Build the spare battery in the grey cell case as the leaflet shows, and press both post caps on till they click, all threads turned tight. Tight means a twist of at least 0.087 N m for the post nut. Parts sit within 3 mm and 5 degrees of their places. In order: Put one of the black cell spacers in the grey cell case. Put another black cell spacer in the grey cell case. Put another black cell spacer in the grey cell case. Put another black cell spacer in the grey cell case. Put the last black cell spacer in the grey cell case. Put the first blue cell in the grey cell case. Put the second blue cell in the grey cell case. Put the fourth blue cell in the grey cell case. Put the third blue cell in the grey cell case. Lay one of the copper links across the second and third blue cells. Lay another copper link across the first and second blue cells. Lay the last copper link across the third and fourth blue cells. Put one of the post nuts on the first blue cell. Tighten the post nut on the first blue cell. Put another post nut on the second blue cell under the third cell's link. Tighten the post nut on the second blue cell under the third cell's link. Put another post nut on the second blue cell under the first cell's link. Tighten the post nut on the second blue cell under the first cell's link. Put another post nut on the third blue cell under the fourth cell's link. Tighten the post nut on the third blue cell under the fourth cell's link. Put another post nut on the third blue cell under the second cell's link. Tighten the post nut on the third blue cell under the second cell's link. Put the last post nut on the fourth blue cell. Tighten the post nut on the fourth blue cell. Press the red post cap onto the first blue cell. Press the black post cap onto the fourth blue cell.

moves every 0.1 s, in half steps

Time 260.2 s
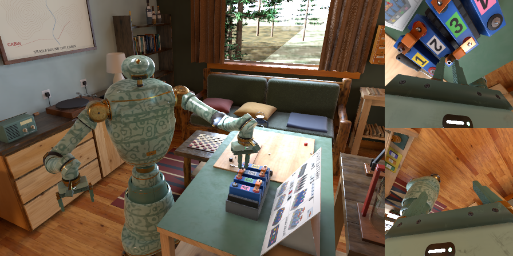C525 R373691470496600507414500449110e329661516 L556667502500600500402500481018e534634568

L500496500
L500488500
L500484500500482500500e510480503
L500488500500442500500e513480508
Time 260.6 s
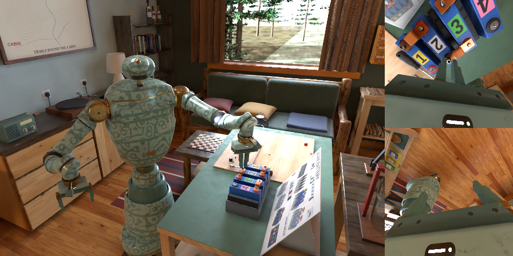C525 R373691470496600507414500449110e329661516 L556665502500600500404500471012e535632568

L502496502500406500504
L500500502500392502500
L500498500500390502500
L498498500500390500500
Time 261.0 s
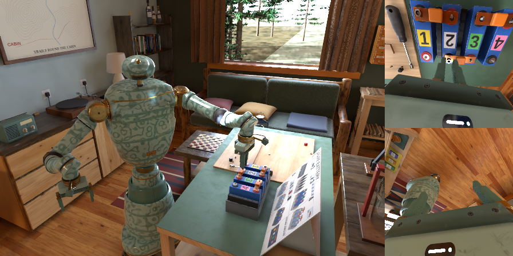C525 R373691470496600507414500449110e329661516 L556664502499600500452499412016e537629570

L498500502500390500500
L500498502500390500500
L500498500500390502500
L500498500500390502500
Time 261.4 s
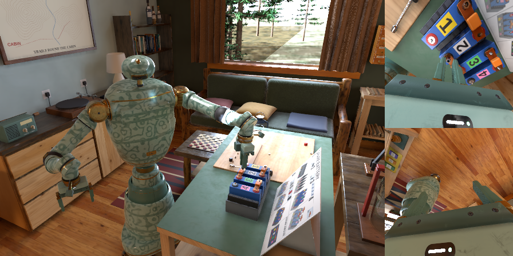C525 R373691470496600507414500449110e329661516 L556665502500600499530499405016e539627571

L500500502502390502500
L500498502502390502500
L500498502500390500500
L498500500500392500500
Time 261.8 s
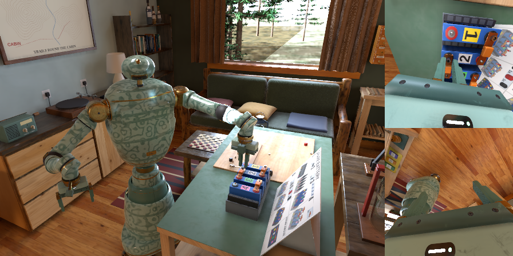C525 R373691470496600507414500449110e329661516 L556665502500600499589499455016e540624572

L498498500500390500500
L500498502500390500500
L500500502500388502500
L500498502500388502500
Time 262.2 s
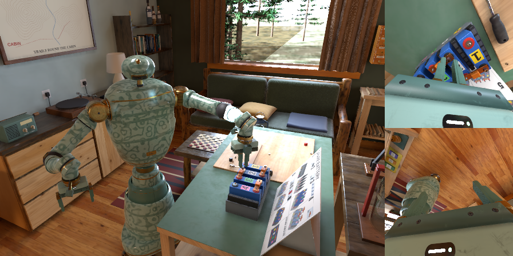C525 R373691470496600507414500449110e329661516 L556665502501600500594499533016e541622573

L500498502502388502500
L498498500500390500500
L498500500500390500500
L498500502500390502500
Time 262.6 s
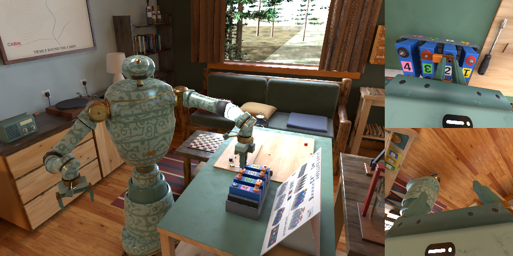C525 R373691470496600507414500449110e329661516 L556665502501600500541499591016e541619573

L500498502500390502500
L500498502502390500500
L500498502502390500500
L498500502500388500500
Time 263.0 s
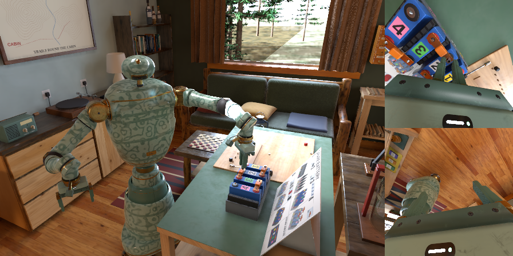C525 R373691470496600507414500449110e329661516 L556665502500600501463499593016e541616573

L500502500500404500500
L500508500500440500500
L500514500500474500500
L500510502500490500500
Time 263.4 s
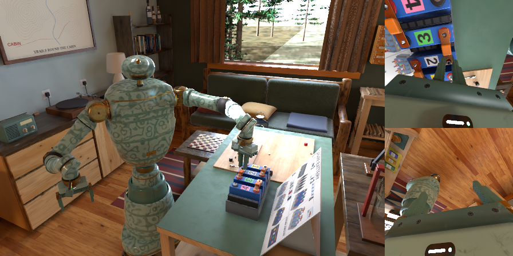C525 R373691470496600507414500449110e329661516 L556667502500600501431499572016e542615573

hold
hold
L500498502500502500484
hold
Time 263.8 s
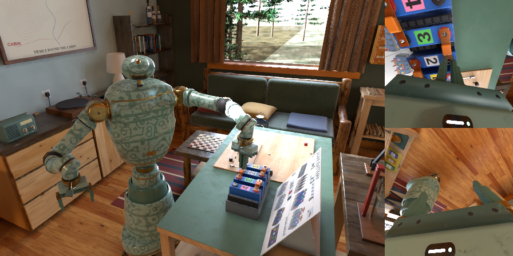C525 R373691470496600507414500449110e329661516 L556667502500600501430499572009e542615573

hold
hold
L500500500500516500500
L500500500498558500500
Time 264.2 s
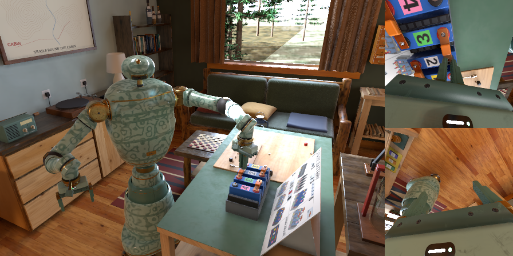C525 R373691470496600507414500449110e329661516 L556667502500600501437499578009e542615573

L500500500498594500500
L500500500498610500500
L500500500500610500500
L500500500500610500500
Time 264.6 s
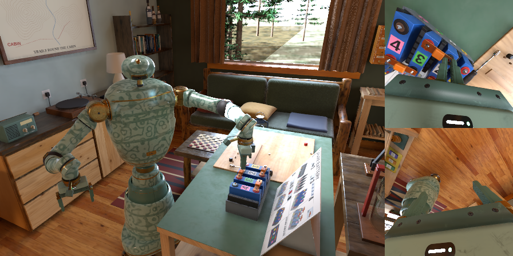C525 R373691470496600507414500449110e329661516 L556667502500600501511499599009e542618573

L500498500498612500500
L500498500498612500500
L500498500498612500500
L500498500498612500500
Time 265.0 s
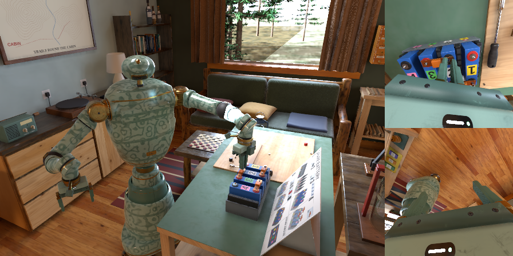C525 R373691470496600507414500449110e329661516 L556667502500600500579500561009e541621573

L500498500498612498500
L500498500498614498500
L500498500498614500500
L500498500500612500500
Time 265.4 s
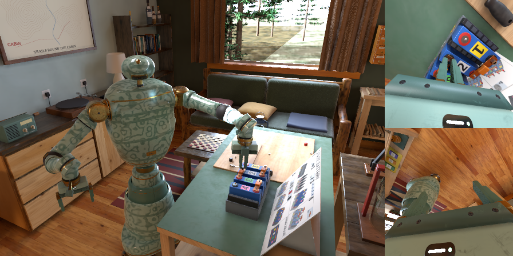C525 R373691470496600507414500449110e329661516 L556667502500600500599500483009e541624573

L500498500500612498500
L500498500498612498500
L500498500498612500500
L500498500498610500500
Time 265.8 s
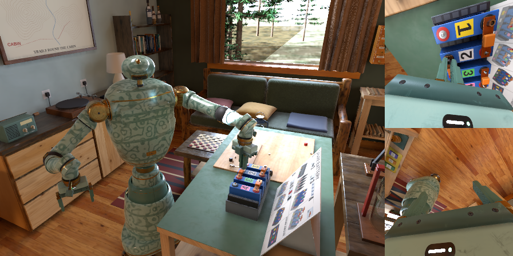C525 R373691470496600507414500449110e329661516 L556667502500600500556500417009e540627572

L500498500500610500500
L500498500500614500500
L500498500498612500500
L500498500498610500500
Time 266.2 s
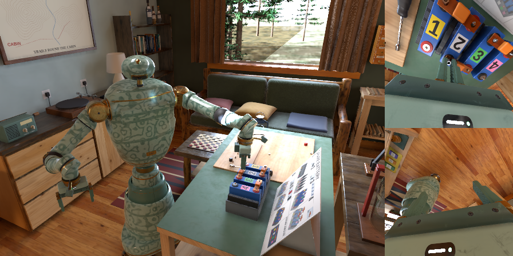C525 R373691470496600507414500449110e329661516 L556667502499600500478500402009e538629571

L500498500498612498500
L502498500498612500500
L502498500498612500500
L502498500498610500500
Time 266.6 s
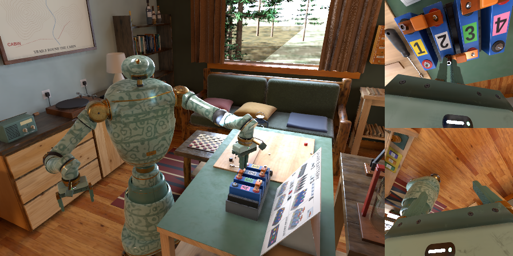C525 R373691470496600507414500449110e329661516 L556667502499600500414499449009e537631569

L502498500498596498500
L502498500500556498500
L502498500500518500510
L502498500498502500503
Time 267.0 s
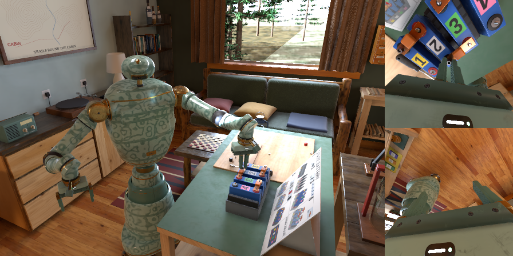C525 R373691470496600507414500449110e329661516 L556667502499600501402499482019e536631569

hold
hold
L500500502
hold
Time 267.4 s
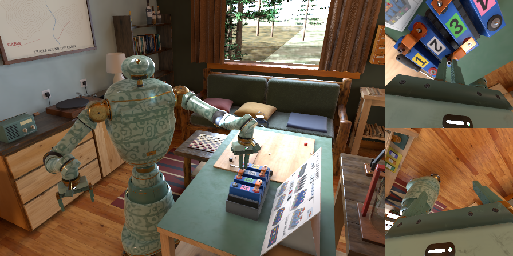C525 R373691470496600507414500449110e329661516 L556667502499600500402499481012e536632569

L500500502
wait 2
L500492502
L500486500500492500500
L500486500500454500500
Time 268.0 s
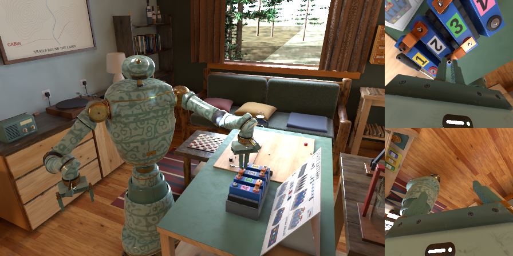C525 R373691470496600507414500449110e329661516 L556666502499600500402499479012e536631569

L500494502502414500503
L500498502502394500500
L498498500500390500500
L498498500500390500500
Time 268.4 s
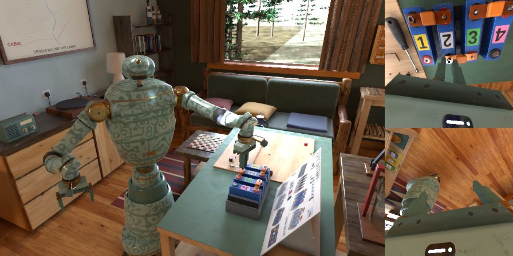C525 R373691470496600507414500449110e329661516 L556665502500600500439500421015e538629570

L500498502500392502500
L500498502500390502500
L500500500500388500500
L500500500500388500500
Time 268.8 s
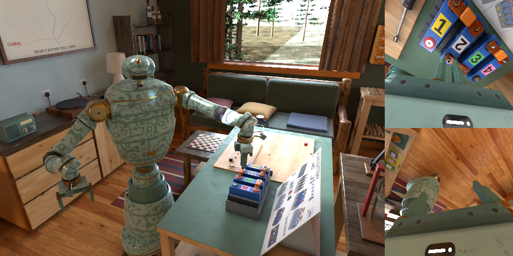C525 R373691470496600507414500449110e329661516 L556665502500600499514500401015e539626571

L500498500500390500500
L500498502500390502500
L498498502500388502500
L498498502502392502500
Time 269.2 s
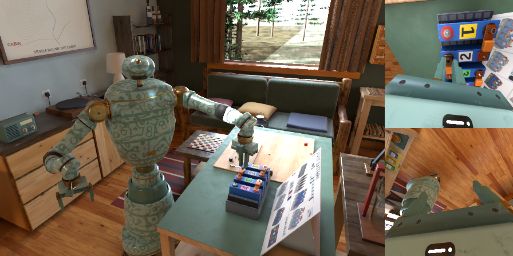C525 R373691470496600507414500449110e329661516 L556665502500600499581499441015e540624572

L500498500502390500500
L500500502502388500500
L500498502500390500500
L500498502500390500500
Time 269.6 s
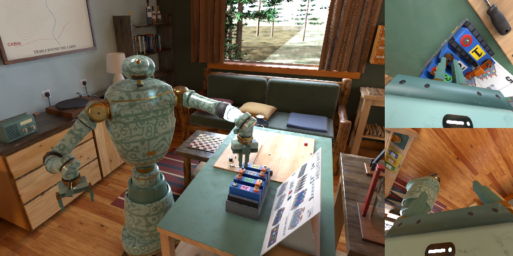C525 R373691470496600507414500449110e329661516 L556665502501600500598499518015e541621573

L498498500500390502500
L498500500500388502500
L500500502500388500500
L500498502500388500500
